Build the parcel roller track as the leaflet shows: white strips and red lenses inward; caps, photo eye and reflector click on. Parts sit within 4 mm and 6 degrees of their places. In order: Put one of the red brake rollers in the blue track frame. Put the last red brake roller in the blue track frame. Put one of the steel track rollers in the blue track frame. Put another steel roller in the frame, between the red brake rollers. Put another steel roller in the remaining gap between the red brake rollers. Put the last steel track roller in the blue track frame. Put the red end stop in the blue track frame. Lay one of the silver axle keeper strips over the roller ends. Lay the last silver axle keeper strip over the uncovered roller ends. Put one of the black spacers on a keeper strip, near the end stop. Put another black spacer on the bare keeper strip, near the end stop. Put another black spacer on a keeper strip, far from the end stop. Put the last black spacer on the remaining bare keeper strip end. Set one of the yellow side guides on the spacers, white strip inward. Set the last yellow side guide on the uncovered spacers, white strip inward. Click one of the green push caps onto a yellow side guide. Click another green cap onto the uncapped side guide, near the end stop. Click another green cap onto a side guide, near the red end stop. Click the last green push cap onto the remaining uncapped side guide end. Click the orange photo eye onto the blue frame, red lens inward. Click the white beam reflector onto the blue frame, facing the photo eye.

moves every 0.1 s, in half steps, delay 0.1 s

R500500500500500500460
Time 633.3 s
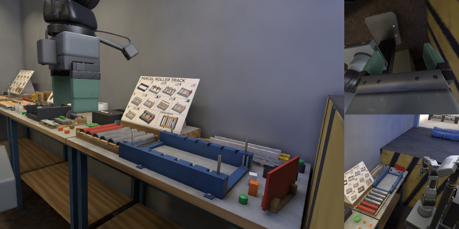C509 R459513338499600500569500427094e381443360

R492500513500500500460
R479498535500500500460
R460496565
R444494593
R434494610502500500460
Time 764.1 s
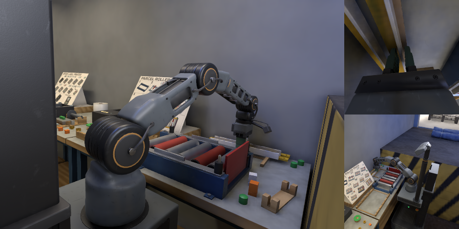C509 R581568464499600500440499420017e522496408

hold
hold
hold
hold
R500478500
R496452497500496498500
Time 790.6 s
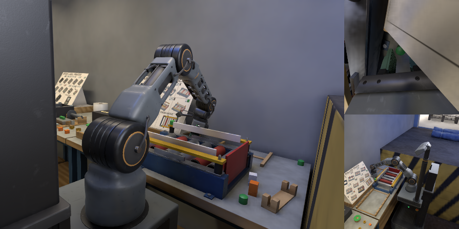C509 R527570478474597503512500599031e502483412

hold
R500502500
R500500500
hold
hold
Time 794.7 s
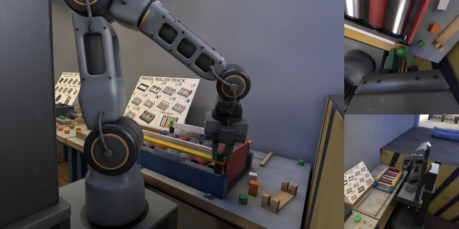C509 R535546376502597526599501489021e459458362

hold
R500516500
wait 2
R502504500
R500494500500500500500
R500492500502500500500
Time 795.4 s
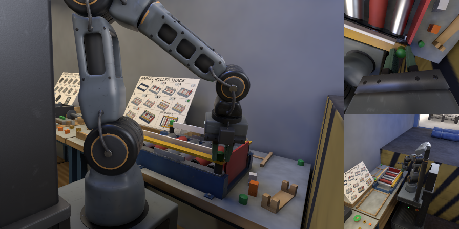C509 R535547376502597526599501488021e459458362

hold
hold
R502492500502500500510
hold
hold
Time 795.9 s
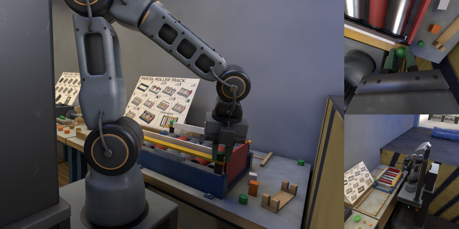C509 R535547376502596526599501488021e460458362

hold
R500492500
R498500500500500500500
hold
R500500500
hold
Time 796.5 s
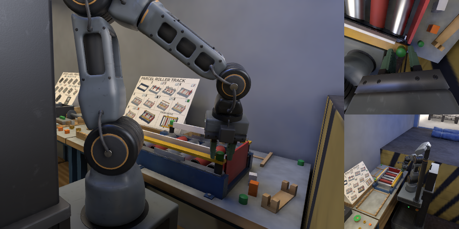C509 R535546376502596527599501488031e459458362

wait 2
R500478500
R508458499498506502500
R537470497490522503500
R570494494481538505500
R580522491474552510500
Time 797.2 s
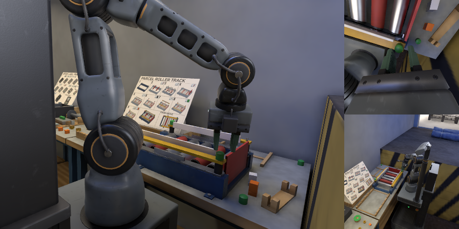C509 R537540376503597525599501484031e459458361

R572544490470562512500
R550564489470562514500
R526578488473558516500
R508578489482548516500
R497566493488534512500
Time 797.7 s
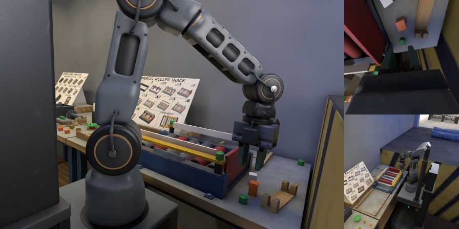C509 R554550373497600499578501437031e486458364

R495546495493518505500
R496528497498506502500
R498512498
hold
hold
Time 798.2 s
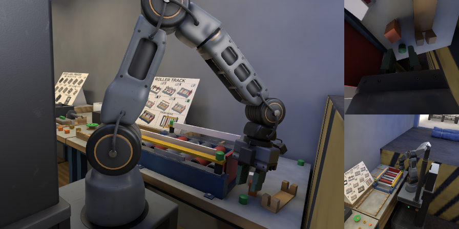C509 R554564371488599492562501422031e495461365

hold
R496510499
R494522497498500500500
R496528497
R498528498
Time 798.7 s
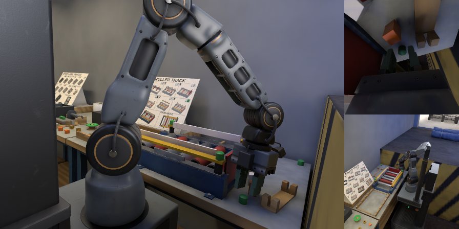C509 R553567371488599491562500422031e496461366

R496524497
R496516497500500500469
R498510500
R500506500
hold
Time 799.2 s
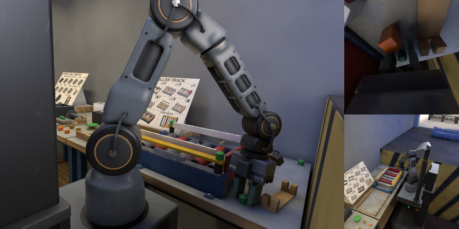C509 R552572371488599491562500422030e499462366

hold
hold
R502478500
R502454502
R505428511
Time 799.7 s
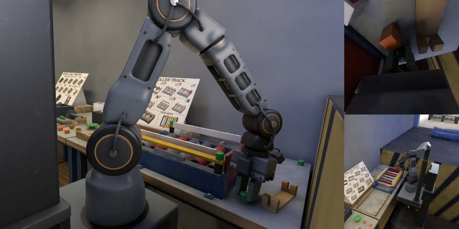C509 R553569371489599491562500422021e498462366

R511410524502500500500
R519402547
R526408570
R533428594
R537450608
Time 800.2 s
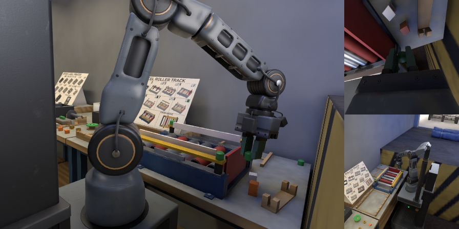C509 R558545383489599492562500422021e489459366

R540468617
R540482619
R538490617
R535496606
R530504587
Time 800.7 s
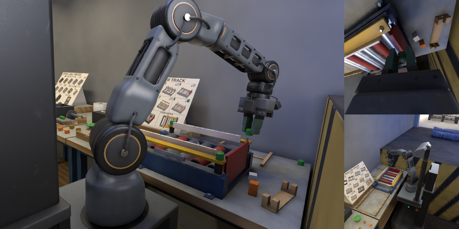C509 R568538414488599491562500422021e501465377

R523514566
R513520538
R504520515
R501512504
hold
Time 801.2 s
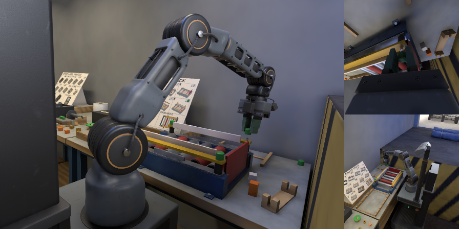C509 R572541426489599492562501422021e509471386

hold
hold
R500506498498500500500
R500512498496500499500
R498514500
R498512500
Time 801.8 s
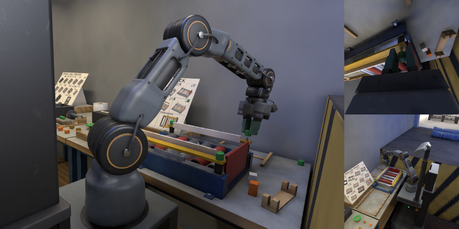C509 R572543426489599490562499422021e510471386

R500512500
R500512500
R500514500
R500516500
R500516500
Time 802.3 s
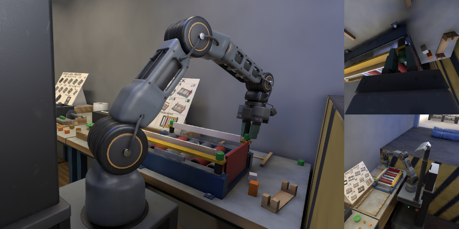C509 R572546426489599490562499422021e510472387

R500516500
hold
hold
hold
R500504500
R500494500502500500500
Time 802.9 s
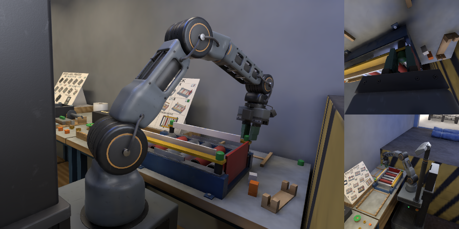C509 R572547426489599490562499422021e511472387

hold
R500492500
hold
hold
R500492500500500500510
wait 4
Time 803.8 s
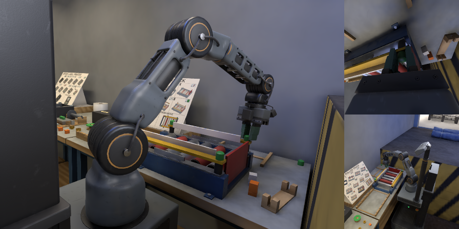C509 R572547426489599491562500422021e510472387

hold
hold
hold
hold
R502480500
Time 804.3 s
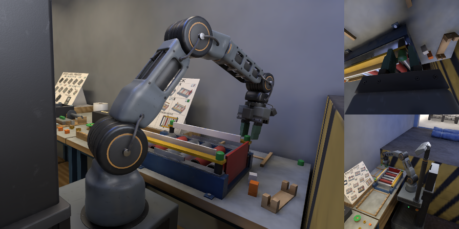C509 R572546426489599491562500422031e510472386

R510462501502502498500
R547476511507510491500
R586504522513520482500
R611528528518528474500
R619538529521532467500
